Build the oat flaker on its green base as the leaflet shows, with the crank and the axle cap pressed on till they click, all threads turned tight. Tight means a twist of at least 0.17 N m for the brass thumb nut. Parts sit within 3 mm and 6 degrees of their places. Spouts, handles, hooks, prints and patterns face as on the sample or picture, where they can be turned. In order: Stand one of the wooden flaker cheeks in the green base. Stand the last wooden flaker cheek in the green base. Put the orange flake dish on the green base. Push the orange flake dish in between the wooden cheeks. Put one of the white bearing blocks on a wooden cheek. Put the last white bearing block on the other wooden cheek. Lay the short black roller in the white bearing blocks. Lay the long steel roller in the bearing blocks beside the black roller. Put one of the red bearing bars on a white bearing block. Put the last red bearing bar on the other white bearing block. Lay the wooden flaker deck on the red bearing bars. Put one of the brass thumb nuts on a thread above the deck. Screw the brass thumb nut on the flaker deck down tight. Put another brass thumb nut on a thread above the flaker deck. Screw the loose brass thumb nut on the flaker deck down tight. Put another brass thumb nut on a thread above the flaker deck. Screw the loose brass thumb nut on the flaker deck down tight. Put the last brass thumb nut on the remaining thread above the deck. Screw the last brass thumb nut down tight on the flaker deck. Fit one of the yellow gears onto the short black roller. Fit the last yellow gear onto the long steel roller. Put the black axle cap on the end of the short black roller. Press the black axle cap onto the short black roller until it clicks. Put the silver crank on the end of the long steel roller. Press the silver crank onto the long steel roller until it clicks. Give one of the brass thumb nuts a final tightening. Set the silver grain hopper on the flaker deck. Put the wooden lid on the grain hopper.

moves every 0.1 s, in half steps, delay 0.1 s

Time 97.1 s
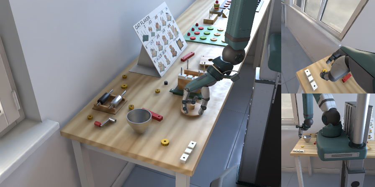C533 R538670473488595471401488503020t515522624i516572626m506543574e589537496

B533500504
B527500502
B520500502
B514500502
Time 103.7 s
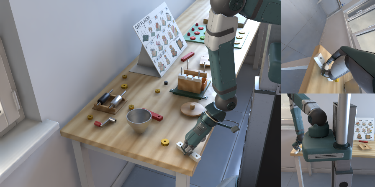C533 R535710467473592528426499432009t516529624i516562625m507544566e558571473

R505502498518474519500
R503502499513482514500
R502502501506492507500
R500500500501498503500
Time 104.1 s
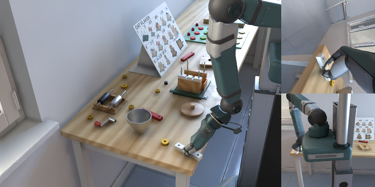C533 R535710467458585533439500421009t516529624i516562625m507544566e557576470

hold
hold
R501500498504494506500
R503500499509488510500
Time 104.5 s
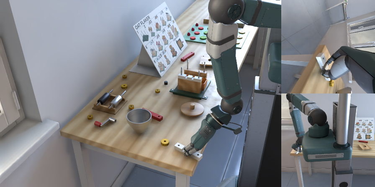C533 R535710467457584533439500420009t516529624i516562625m507544566e557576470

R503500499507490509500
hold
R500500500500500500500
hold
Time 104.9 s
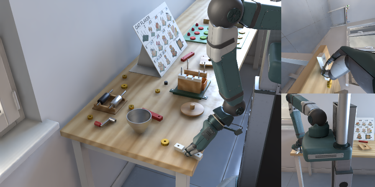C533 R535710467451580534444500417009t516529624i516562625m507544566e557579469

hold
R498474495
R492452483500496500500
R478450454498492499500
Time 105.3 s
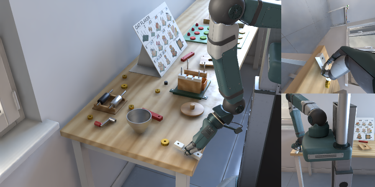C533 R535706466451580533444500417009t516529624i516562625m507544566e557576469

R463456424499486497500t501506499i500495499
R453460406499484497500t501505499
R452462402497486497500
R458462400497486497500i501494498
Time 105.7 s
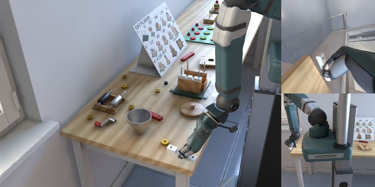C533 R526697450449581528453500412009t516529624i515562626m507544566e565564464

R462462399497486497500t501507498i501493498m500501499
R463460398497488497500t501508498i501492498m500501498
R466460396497488497500t500509498i501491498
R467460397497490497500t500510497i501490497m500500498
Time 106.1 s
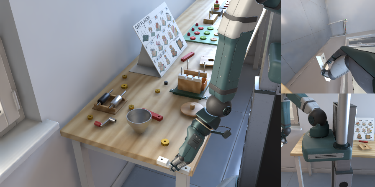C533 R517689428449583522461500408009t516529624i515562626m507545565e572558458

R466458396498490495500t501511497i502489496
R464458396498490495500t501511497
R463460398497492497500
R462462399497492497500
